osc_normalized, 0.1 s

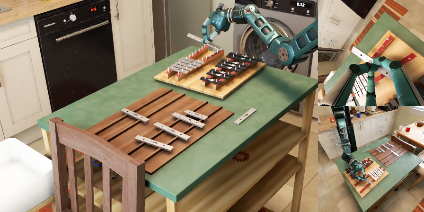R 738 160 120, 54 38 -75, -56 -50 -66, 11, tips 0 11 142, 12 7 152, -14 8 153. Base. Camera -891 1003 802, 82 -31 -48, -38 -92 -5

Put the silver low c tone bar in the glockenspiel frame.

[0.058, -0.091, -0.032, -0.042, 0.073, -0.062, 0.87, 0.000, 0.000, 0.000, 0.000, 0.000, 0.000, 0.000, 0.000, 0.000, 0.000, 0.000, 0.000]
